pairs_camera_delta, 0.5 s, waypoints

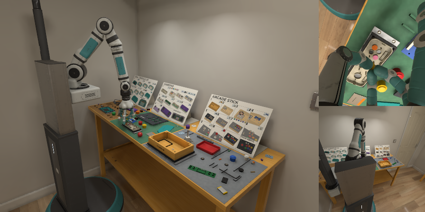R -244 95 1440, 0 95 31, 96 -8 26, 7, tips 0 -11 133, 102 -33 138, 7 9 133, -7 10 133, -102 -33 138. Base. Camera 1465, 1 -95 -31

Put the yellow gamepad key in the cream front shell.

position x=+0 y=+10 z=+4 grip=-7 thumb thumb_x=+0 thumb_y=+3 thumb_z=-2 index index_x=+0 index_y=+0 index_z=+0 middle middle_x=-2 middle_y=-2 middle_z=-2 ring ring_x=+3 ring_y=-2 ring_z=-3 little little_x=+0 little_y=+0 little_z=+0 | base forward=+0 left=+0 turn_left=+0.0
